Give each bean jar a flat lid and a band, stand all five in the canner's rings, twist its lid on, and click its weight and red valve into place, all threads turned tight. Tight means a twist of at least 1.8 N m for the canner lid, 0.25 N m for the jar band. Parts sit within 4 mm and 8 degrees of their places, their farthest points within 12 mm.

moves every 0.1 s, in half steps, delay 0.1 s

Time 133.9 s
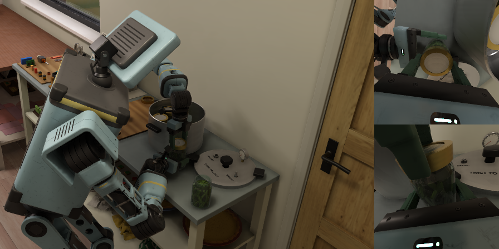C530 R507759639553522582584500445086e481743518 L503741635500600499562500578072e470668703

L499500502502500501500
L499496502502498501500
L499476502502492501500
L500448500500486500500
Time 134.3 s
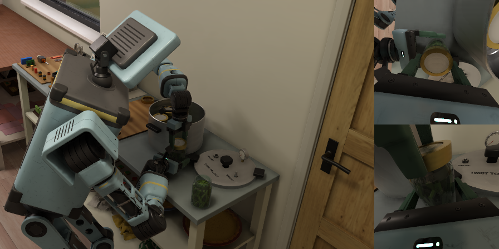C530 R507759639551522583585501447086e482743517 L503741636499600500563501578072e470668703

L501416498500474500500
L498392499500464500500e485444503
L500380500499458497500e484440500
Re501500498 L500378500499458497500e483442497
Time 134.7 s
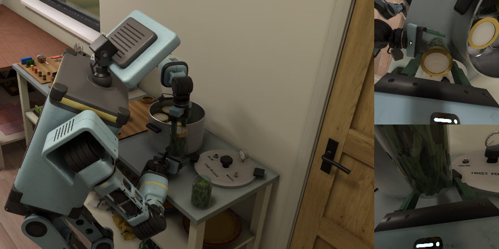C530 R507759639551522583585501447086e482742517 L503722636499600500545500590072e468661703

L499384506500458500500e484450495
L503384515500460500500e477450500
L509402545500460500500e465466512
L513424573499458497500e454484524
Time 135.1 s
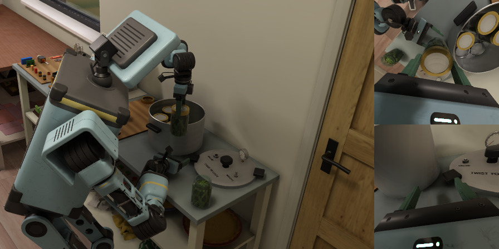C530 R507759639551522583585501447086e482742517 L504698638499600500515500599072e464650703

L515458597499458497500e445504535
L517484610500458500500e447516536
L519500613500458500500e450524533
L520506612500460500500e455526529
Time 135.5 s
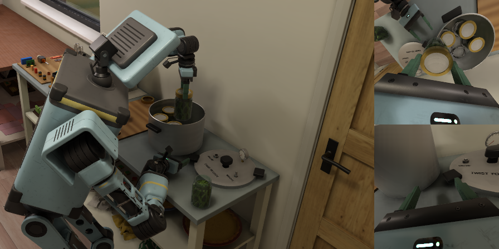C530 R507759639551522583585501447086e482742517 L507691660499600500484500599072e453650709

L519510613500460500500e464526523
L519508613500460500500e466522519
L519508611500458500500e473520514
L517506605501460498500e481512509
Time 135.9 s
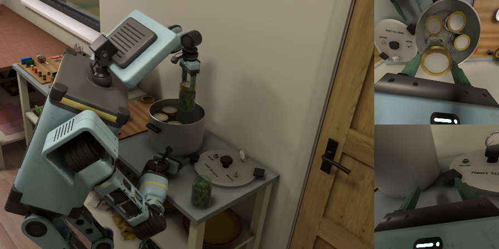C530 R507759639551522583585501447086e482742517 L511693684500600499455500589072e444655715

L514502587501468498500
L512496563500478500500
L507498532502488501500
hold
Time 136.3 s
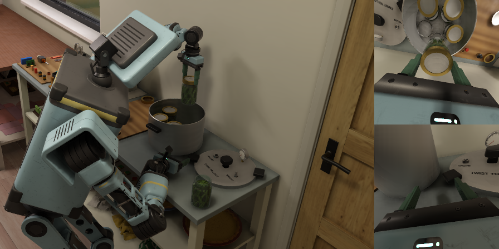C530 R507759639551522583585501447086e482742517 L514694701499600499436500577072e441657716

hold
hold
hold
hold
L501516498498500499500
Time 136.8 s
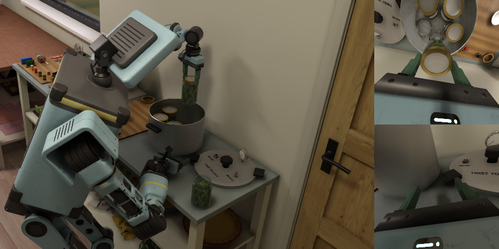C530 R507759639551522583585501447086e482742517 L514695701500600500436499577072e441658716

L501542498
L500572500
L500590500e491524507
L500600500e494524506
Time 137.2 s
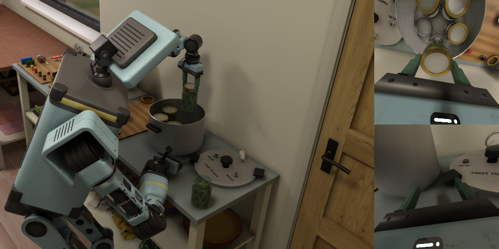C530 R507759639551522583585501447086e482742517 L514707701500600500436500577072e440661717

L501598498e498522503
L499592497
L501578498
L500558500
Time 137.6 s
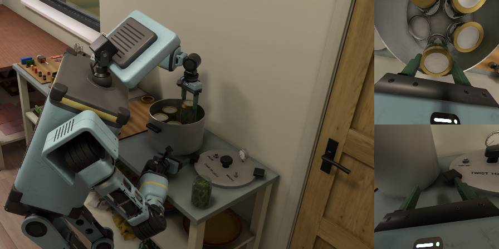C530 R507759639551522583585501447086e482742517 L514728701500600500436501577072e439666718

L500540500
L501528498
L498522499
L498512499
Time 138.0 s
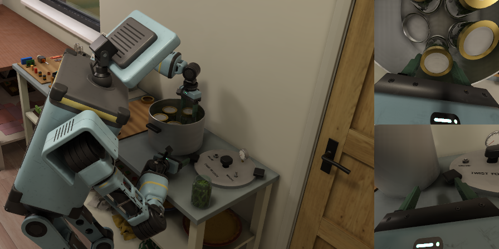C530 R507759639551522583585501447086e482742517 L514738701500600500436500577072e440670718

hold
hold
L500500500
L500504500500500500512
hold
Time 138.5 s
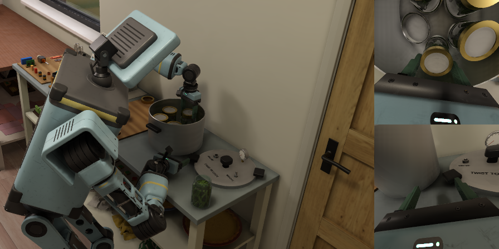C530 R507759639551522583585501447086e482742517 L514739701500600500436500577072e441670718

hold
hold
hold
hold
R492498486 L500478500
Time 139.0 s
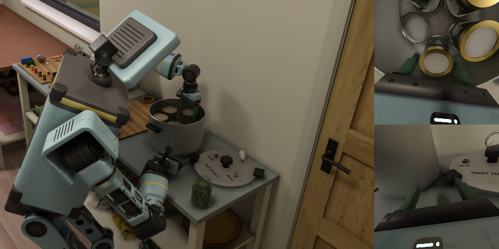C530 R507759639551522583585501447086e482742517 L514739701500600500436500577084e441670718

R482500471 L497452501499498502503
R474500453 L486424504499494502500
R471500439 L472412509500486500500e467480509
R474500429500504500500 L449418516500470500500e446488513
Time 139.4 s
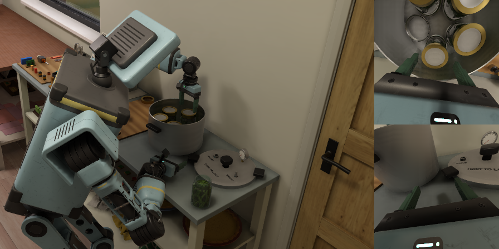C530 R503759631551522583585501447086e481743511 L513727701500600500433500575087e439668719

R482500427500508500500 L425436525500456500500e428506516
R495498425500512500500 L407464531500446500500e412524516
R505496424501518498500 L400484536499440502500
R513498422501520498500 L398498535499438502500
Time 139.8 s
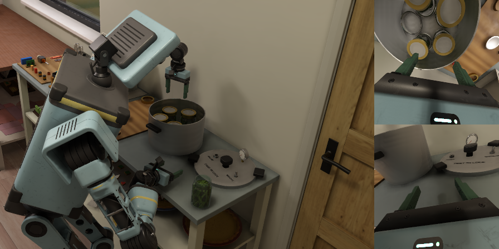C530 R500759615557522579581501442086e476744497 L496716707500600500412500548087e424669721

R517498420500520500500 L396508534500438500500
R517496420500518500500 L396520534500438500500e398552484
R519496421500520500500 L401532535499440502500e404556478
R519498421500520500500 L407546531499444502500e410546472
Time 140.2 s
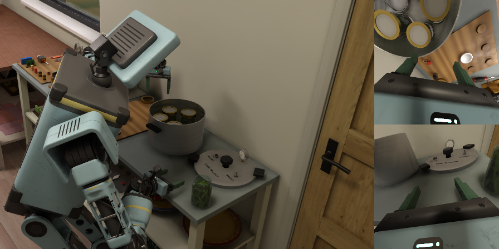C530 R503758598568522570572500431086e470744484 L474718714500600500400500503087e401679720

R517496420500520500500 L413558530499448502500e408526467
R518496418500520500500 L418566526499452502500
R519496421501518498500 L425572525500454500500
R520500426501518498500 L428578525502456501500
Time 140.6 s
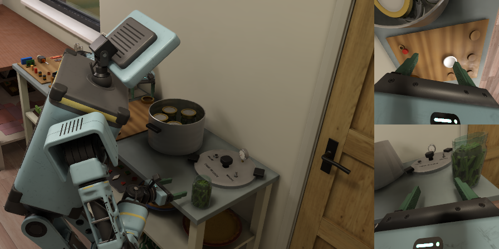C530 R507757580577522560561500421086e464740472 L455731720500600499406500465087e382686713

R523498433500520500500e489478463 L428578525502458501500e437522456
R528498444500518500500e498482476 L429576526500460500500e445526456
R534496462500512500512 L433574523500460500500e453524458
R533498483500506500500 L445560519500468500500
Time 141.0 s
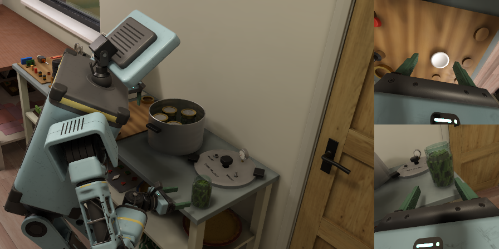C530 R512757567584522549551500414086e461736464 L440748725500600499422500438087e368691704

R529498498 L462542513500478500500
R516500505 L480522507500488500500
hold
hold
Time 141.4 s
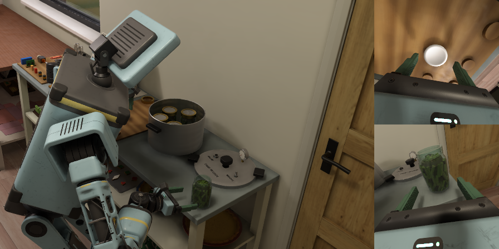C530 R517756566585522548549500413098e463735464 L433756728500600499432499427087e362693699

hold
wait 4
R500502500
hold
hold
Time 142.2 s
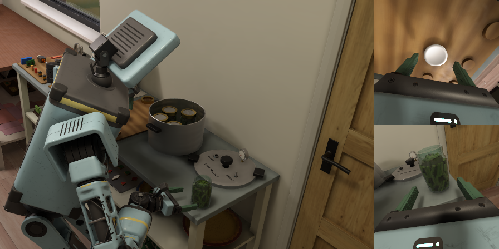C530 R517757566585522548549500413098e463735464 L433755728500600499432500427087e362693699

hold
L502514501502500501500
L502528501
L503534499e506512501
L504532500
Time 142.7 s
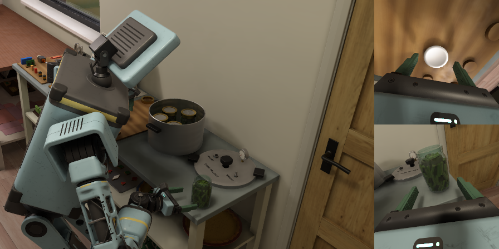C530 R517757566585522548549500413098e463735464 L433758728499600500432500427087e363693699

L503520499
hold
hold
L500500500500500500472
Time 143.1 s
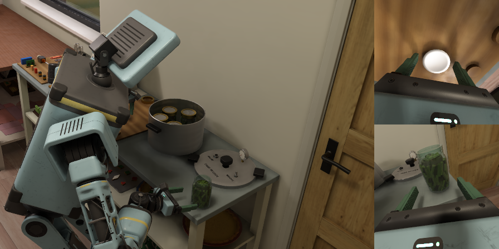C530 R517757566585522548549500413098e463735464 L434763728500600500432500427087e364695699

hold
hold
hold
hold
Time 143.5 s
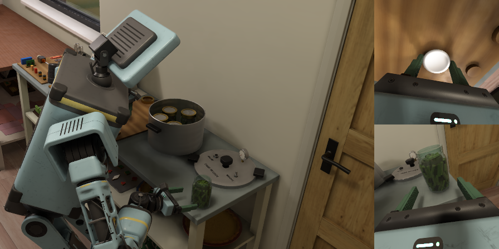C530 R517757566585522548549500413098e463735464 L434763728500600500432500427064e364695699

hold
R512502507 L509480496500496500500
R524504514 L519458491500494500500
R535504520 L534434485500490500500e518490517
R541506524 L543416481500488500500e526494522
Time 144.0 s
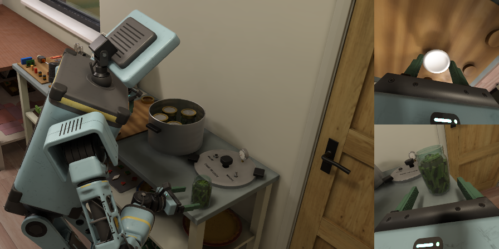C530 R520757568585522548549500413098e464735465 L436757726499600500434500425064e364693700

R545504526 L547406479500486500500e535494527
R545504526 L548406477498486499500e537484531
R537504520 L553410473498484499500e545464538
R528502516500500500472 L560416468500482500500e554452543
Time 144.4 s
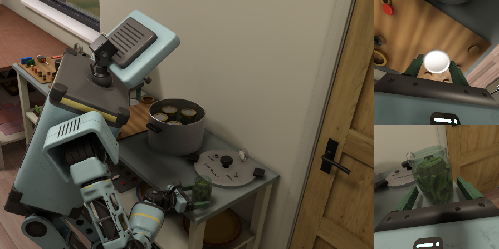C530 R530758573585521548549500413098e470737471 L447737722500600500442500418064e371691706

R514504508 L569430462499478502500
L577442455498476499500
L586458448498472499500
L589474443500470500500
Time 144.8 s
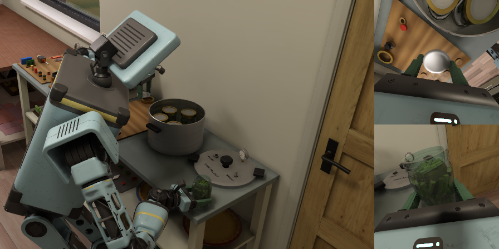C530 R533759575585522548549500413075e472737474 L462722713500600500457500410064e385683715

L589486439500470500500
L588492433499470497500
L584496431499470497500
L584496428498470499500
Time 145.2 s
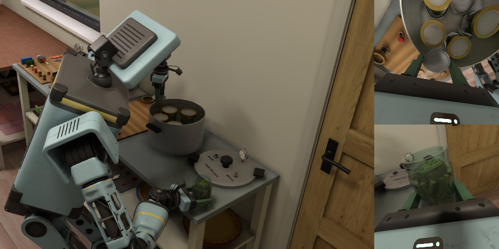C530 R533759575585522548549500413075e472737474 L481719700499600500478500402064e406676721

L579494424498470499500
L576494422498470499500e602468492
L571494419500470500500e601466482
L568494415501468498500e598470476
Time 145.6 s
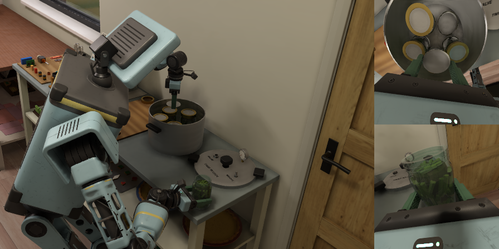C530 R533759575585522548549500413075e472737474 L498718683499600500501500400064e429670721

L565496413499468497500e598474467
L561494411498470499500
L557494406498470499500
L552494403498470499500
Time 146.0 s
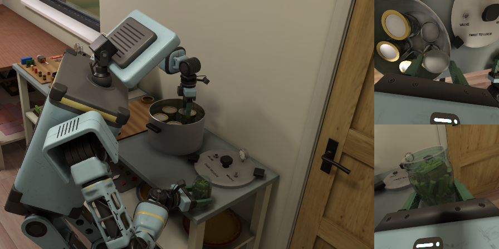C530 R533759575585522548549500413075e472737474 L512717664499600500524500403064e450663714

L548496403498470499500
L544498401498470499500e581482436
L541502399500470500500e573480434
L536506398500470500500e572490429
